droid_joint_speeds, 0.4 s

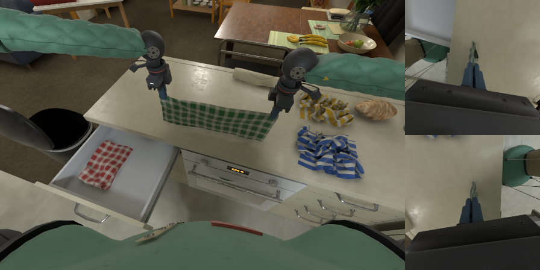R joints 82 65 -90 133 -98 87 -8, 557 -275 1100, 0 -1 -100, -97 25 0, 3. L joints 101 46 -112 118 91 -74 -34, 665 162 1098, -1 0 -100, 97 -25 -1, 3. Torso joints 828. Base. Head 0 55. Camera 130 -1 1579, 57 0 -82, 0 -100 0

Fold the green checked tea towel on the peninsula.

[0.03, 0.07, 0.05, 0.11, 0.06, 0.05, 0.03, 0.96, 0.04, 0.03, 0.04, 0.11, 0.03, -0.05, 0.08, 0.98, 0.000, 0.000, 0.000, 0.000, 0.00, 0.00]
